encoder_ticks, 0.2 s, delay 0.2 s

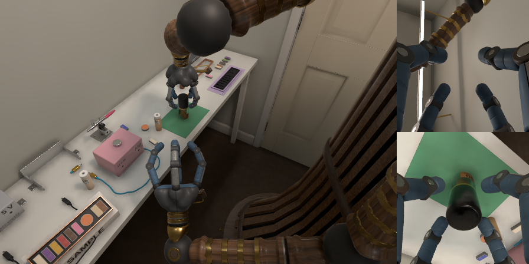R joints -41 81 122 112 111 65 46, 546 -328 882, -2 0 -100, 55 83 -1, 74, tips 0 -47 179, 47 0 178, -1 47 179, -46 0 179. L joints -31 -8 30 81 131 -90 -108, 501 48 1007, 16 -80 57, 8 -57 -82, 65, tips 0 42 179, 42 0 179, 0 -42 179, -43 0 179. Torso joints 470. Base. Camera 395 495 1548, 6 -69 -72, -99 -12 3
1577,2968,3432,3320,3315,2790,2571,74,0,-47,179,47,0,178,-1,47,179,-46,0,179,1690,1955,2392,2974,3535,1026,821,65,0,42,179,42,0,179,0,-42,179,-43,0,179,470,0,0,2048

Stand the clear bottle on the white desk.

1562,3003,3396,3366,3281,2820,2565,75,0,-47,179,47,0,178,-1,47,179,-47,0,179,1690,1954,2392,2974,3535,1026,821,65,0,43,179,43,0,179,-1,-43,179,-44,0,179,470,0,0,2048
